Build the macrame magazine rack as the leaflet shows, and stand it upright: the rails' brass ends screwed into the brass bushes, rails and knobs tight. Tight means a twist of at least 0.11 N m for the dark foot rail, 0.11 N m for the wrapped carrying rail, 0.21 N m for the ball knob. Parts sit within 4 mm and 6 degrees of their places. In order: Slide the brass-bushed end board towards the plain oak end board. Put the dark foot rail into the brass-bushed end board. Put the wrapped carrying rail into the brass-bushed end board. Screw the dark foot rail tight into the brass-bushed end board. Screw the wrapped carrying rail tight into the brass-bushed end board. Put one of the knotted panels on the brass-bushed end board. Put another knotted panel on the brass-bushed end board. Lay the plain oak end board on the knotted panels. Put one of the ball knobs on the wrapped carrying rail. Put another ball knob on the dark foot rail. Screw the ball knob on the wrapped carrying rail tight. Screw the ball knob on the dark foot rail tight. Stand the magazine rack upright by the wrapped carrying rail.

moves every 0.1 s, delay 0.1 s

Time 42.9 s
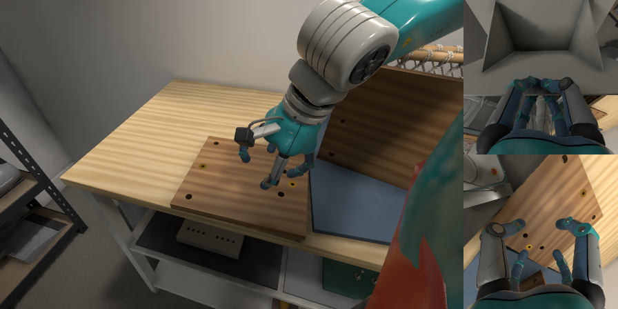C542 R515567320478596518523487596066t500460623i539500623m500539623r460500623e592496336 L372507177505600501415504553002t500509621i508500622m500493622r493500622e410437118 E454542

Li473491479m499528477r526492479 B497500474
Lt500486491i473491479m499528477r526492479 B496500463
R502499500 L500498500i473491479m499528477r526492479 B495499454
L499498502i473491479m499528477r526491479 B494498445
L500498501i473491479m499528477r526492479 B493498435
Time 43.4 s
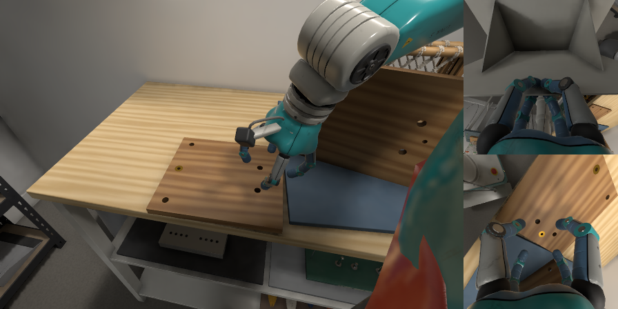C542 R516567320478596518523487596066t500460623i539500623m500539623r460500623e590496338 L372507177505600501415504553002t500509621i508500622m500493622r493500622e411437116 E454542

Li473491479m499528477r526492479 B492497429
L501498500i473491479m499528477r526492479 B492495424
R501499500 Li473491478m499528476r525491480 B492493418
Li473491479m499528477r526492479 B491492413
L500498501i473491479m499528477r526492479 B491491411
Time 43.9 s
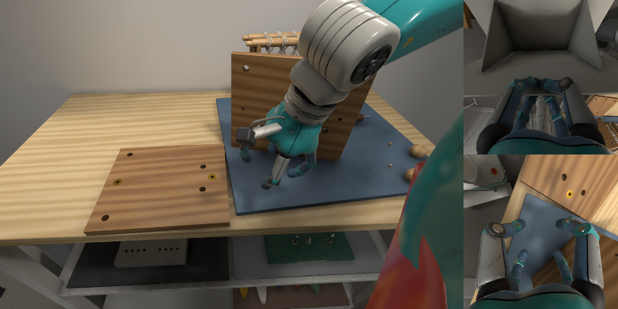C542 R516567320478596518523487596066t500460623i539500623m500539623r460500623e589496338 L372507178505600501415504553002t500509621i508500622m500493622r493500622e412438116 E454542

Li473491479m499528477r525491480 B491489411
Li473491479m499528477r526492479 B492487415
Li473491479m499528477r525491480 B492486419
Li473491479m499528477r526492479 B492485427
Li473491478m499528476r525491480 B493483438
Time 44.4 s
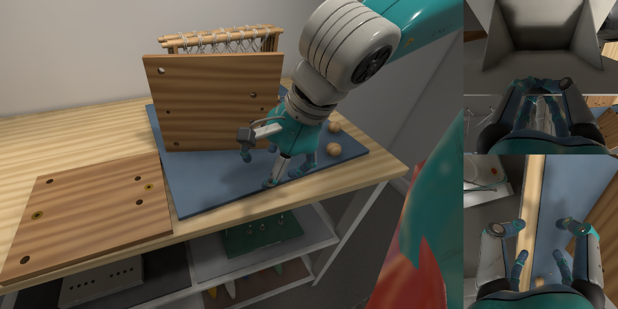C542 R516567320477596518523487596066t500460623i539500623m500539623r460500623e590496337 L372507178505600501415504553002t500508621i508500622m500493622r493500622e411438116 E454542

L501498499i473491478m499528476r525491480 B494481446
L501498501i473491479m499528477r526492479 B494480460
Li473491479m499528477r525491480 B495480474
R500498499 L501498497i473491478m499528476r525491480 B496479485
R499499500 Li473491479m499528477r526491479
